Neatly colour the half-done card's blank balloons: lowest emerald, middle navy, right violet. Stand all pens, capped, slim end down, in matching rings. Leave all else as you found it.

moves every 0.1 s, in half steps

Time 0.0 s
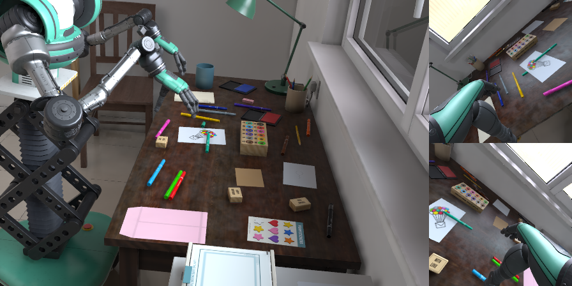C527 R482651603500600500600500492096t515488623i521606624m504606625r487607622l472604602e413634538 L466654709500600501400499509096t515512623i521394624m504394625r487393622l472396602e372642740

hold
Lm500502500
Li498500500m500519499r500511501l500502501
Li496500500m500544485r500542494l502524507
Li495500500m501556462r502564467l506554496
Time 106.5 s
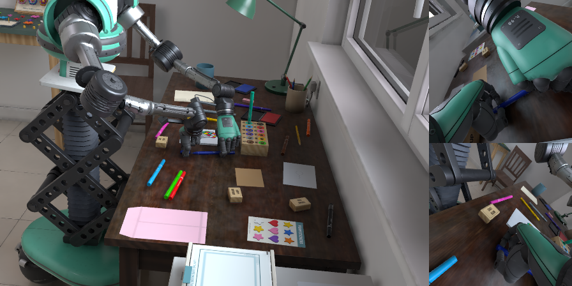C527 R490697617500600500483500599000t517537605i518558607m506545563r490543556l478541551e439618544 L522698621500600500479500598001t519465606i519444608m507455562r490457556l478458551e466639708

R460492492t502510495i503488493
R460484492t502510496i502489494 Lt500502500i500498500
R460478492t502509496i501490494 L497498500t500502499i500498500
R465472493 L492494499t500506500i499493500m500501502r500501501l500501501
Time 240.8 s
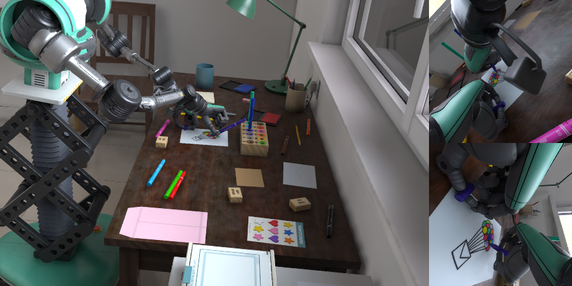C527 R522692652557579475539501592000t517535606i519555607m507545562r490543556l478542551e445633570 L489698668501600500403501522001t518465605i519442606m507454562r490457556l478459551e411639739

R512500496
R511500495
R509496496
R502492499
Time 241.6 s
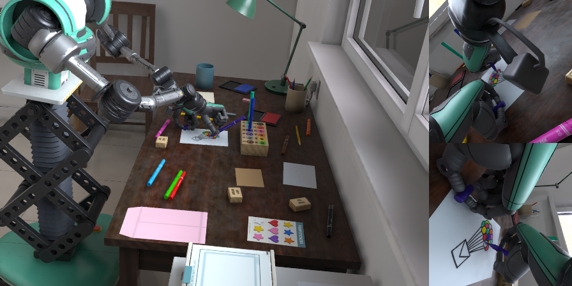C527 R521691652557579475539500592000t517535606i519555607m507545562r490543556l478542551e445633570 L489698668501600500403501522001t518465605i519442606m507454562r490457556l478459551e411639739

R503508498
R507504500 L498510501
R510500497
R510500497 L498508501
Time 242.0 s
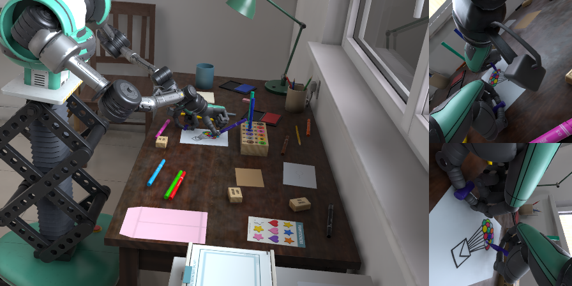C527 R523692651557579475539501592000t517535606i519555607m507545562r490543556l478542551e445633570 L489698668501600500403501522001t518465605i519442606m507454562r490457556l478459551e411639739

R511500495
R509500496 L498510501
R506496498
R500492500 L498508501
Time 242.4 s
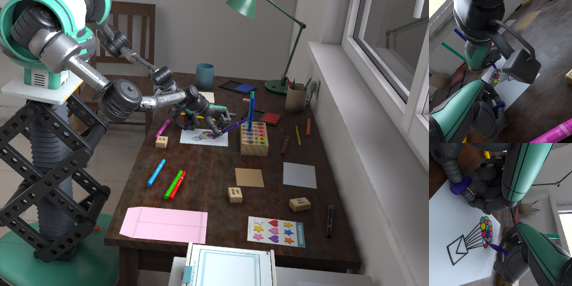C527 R524691651557579475539501592000t517535606i519555607m507545562r490543556l478542551e445632570 L489698668501600500403501522001t518465605i519442606m507454562r490457556l478459551e411639739

R490492503
R481498504t504520490
R483504504
R492508503
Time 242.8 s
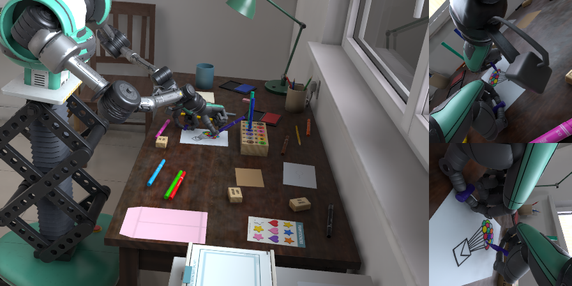C527 R521691651557579475539500592000t518535606i519555607m507545562r490543556l478542551e444633569 L489698668501600500403501522001t518465605i519442606m507454562r490457556l478459551e411639739

R498508501
hold
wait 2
L498510501
hold
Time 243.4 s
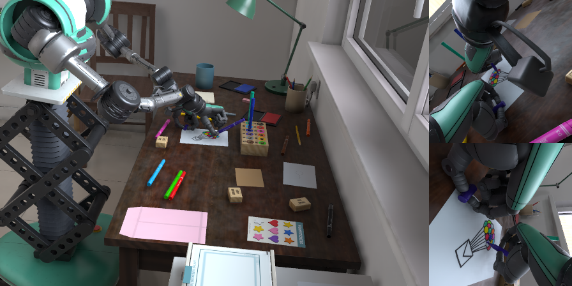C527 R521692652557579476539501592000t518535606i519555607m507545562r490543556l478542551e444633569 L489698668501600500403501522001t518465605i519442606m507454562r490457556l478459551e411639739

R503502500 L498508501
hold
hold
hold
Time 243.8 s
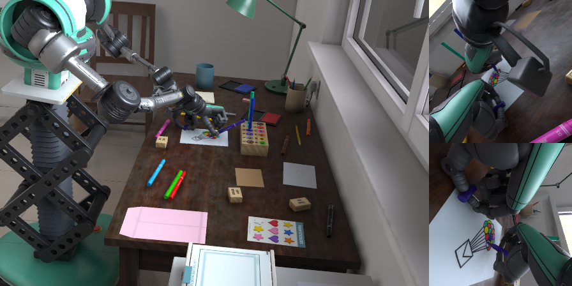C527 R521692652557579476539501592000t518535606i519555607m507545562r490543556l478542551e444633570 L489698668501600500403501522001t518465605i519442606m507454562r490457556l478459551e411639739

R505500497 L498510501
R509502496 Lt500493498i502509495
R511502495e507492500
R510500497
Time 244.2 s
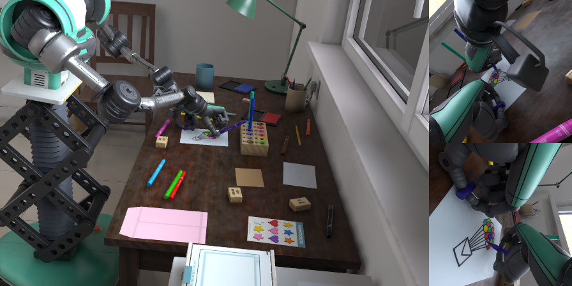C527 R522692651557579476539500592000t518535606i519555607m507545562r490543556l478542551e445633570 L489698668501600500403501522001t518465605i519442606m507454562r490457556l478459551e411640739

R509500496
R510500497
R506496498 L498508501
R502492499
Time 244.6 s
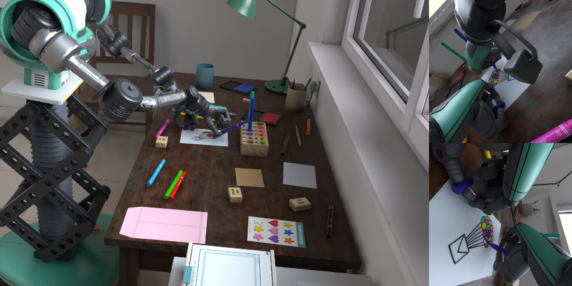C527 R524692650557579475539501592000t518535606i519555607m507545562r490543556l478542551e445632570 L489698668501600500403501522001t517465605i519442606m507454562r490457556l478459551e411640739

R490494503
R482498506
R483504504
R494508502
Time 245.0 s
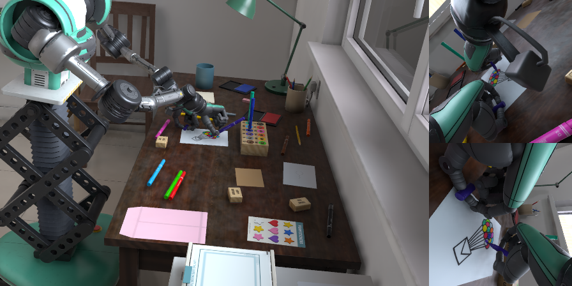C527 R521691651557579476539500592000t518535606i519555607m507545562r490543556l478542551e445633569 L489698668501600500403501522001t517465605i519442606m507454562r490457556l478459551e411640739

R504508499
R510504497
R514500495
R514500495
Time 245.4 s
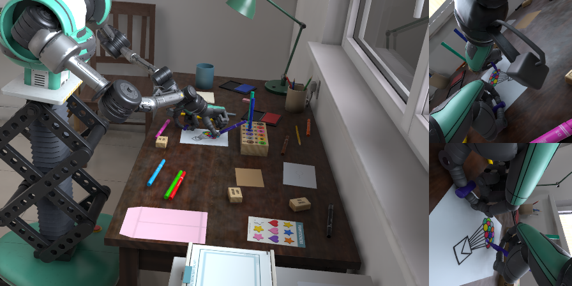C527 R523692651557579476539501592000t518535606i519555607m507545562r490543556l478542551e445632569 L489698668501600500403501522001t517465605i519442606m507454562r490457556l478459551e411640739

R508496497
R504492499
R503492498
R504494499
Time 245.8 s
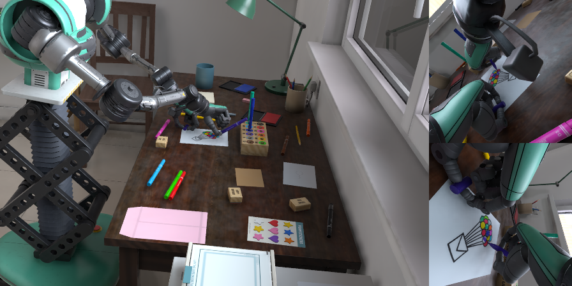C527 R524691650557579476539500592000t518535606i519555607m507545562r490543556l478542551e445632569 L489698668501600500403501522001t517465605i519442606m507454562r490457556l478459551e411640739

hold
R501500502
hold
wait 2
R488502501
